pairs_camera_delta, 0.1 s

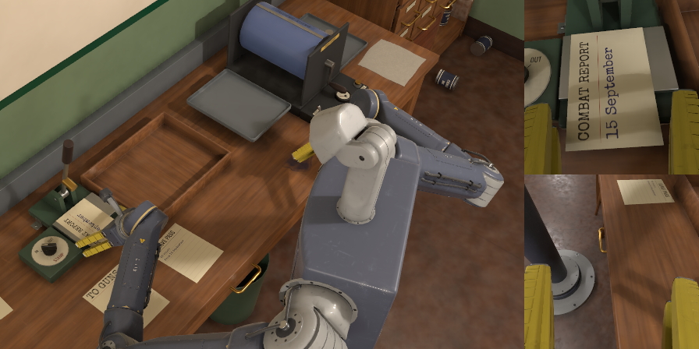R 138 2 1897, -62 78 7, -69 -58 44, 110. L -415 146 1822, -61 14 78, 58 -58 57, 110. Camera 1537, 8 -65 -75

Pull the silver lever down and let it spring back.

R: position x=+0 y=+0 z=+0 | L: position x=+2 y=-5 z=-8
